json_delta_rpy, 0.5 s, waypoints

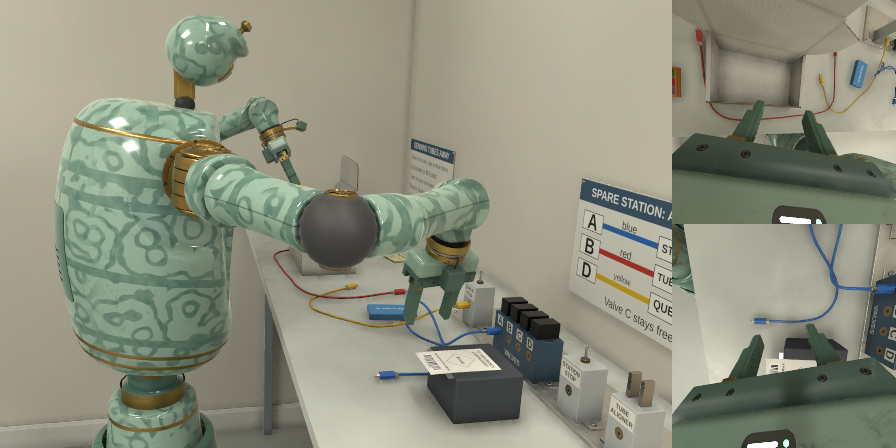R 417 -344 123, -1 29 -96, 100 4 0, 60. L 417 360 227, 35 -35 -87, -30 -92 25, 54. Base. Camera -110 -1192 506, 38 90 -23, 93 -38 3

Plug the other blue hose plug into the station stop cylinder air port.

{"right": {"position": {"x": -43.1, "y": 43.3, "z": -39.7}, "rotation": {"roll": -0.3, "pitch": 0.4, "yaw": 52.2}, "grip": 0.64}, "left": {"position": {"x": 0.3, "y": 0.1, "z": -0.2}}, "base": {"forward": -0.2, "left": 0.0, "turn_left": 0.0}}
